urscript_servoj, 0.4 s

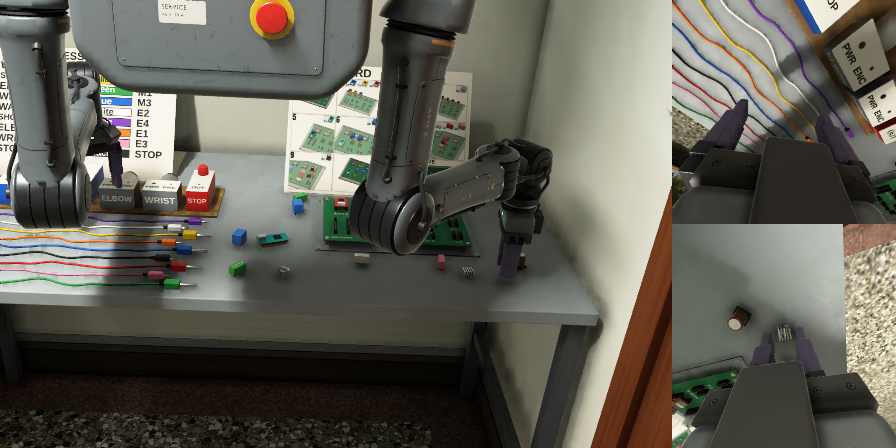R joints -10 -9 42 105 12 -92 42, 256 -475 37, 0 -1 -100, -99 11 0, 31. L joints -7 0 10 110 7 -103 23, 380 320 103, 0 0 -100, 64 -77 0, 94. Torso joints 518. Base. Camera -847 -104 696, 88 -4 -47, -1 -100 5
servoj([-0.1789, -0.1484, 0.7350, 1.8386, 0.2099, -1.6043, 0.7270]) # right
rq_move(171) # right
servoj([-0.1260, 0.0047, 0.1673, 1.9189, 0.1265, -1.7981, 0.4047]) # left
rq_move(0) # left
set_torso([0.518])
set_base([0.000, 0.000, 0.0000])

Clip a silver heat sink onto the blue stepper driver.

servoj([-0.1786, -0.1505, 0.7338, 1.8247, 0.2090, -1.5877, 0.7248]) # right
